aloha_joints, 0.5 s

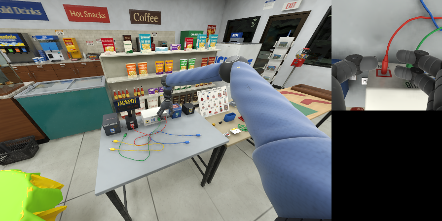R joints 104 26 -123 74 -65 24 37, 929 -218 67, -3 9 -100, -21 97 10, 27, tips 0 -26 158, 15 24 160, -15 24 160. Torso joints 701. Base. Head -14 33. Camera 146 -26 686, 81 -20 -55, -24 -97 0
[1.819, 0.462, -2.139, 1.299, -1.134, 0.412, 0.639, 0.18, 0.000, -0.026, 0.158, 0.015, 0.024, 0.160, -0.015, 0.024, 0.160, 0.701, 0.000, 0.000, 0.000, -0.244, 0.580]

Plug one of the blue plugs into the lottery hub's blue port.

[1.881, 0.696, -2.068, 1.677, -1.058, 0.053, 1.068, 0.17, 0.000, -0.025, 0.159, 0.015, 0.024, 0.160, -0.015, 0.023, 0.160, 0.701, 0.000, 0.000, 0.001, -0.244, 0.580]
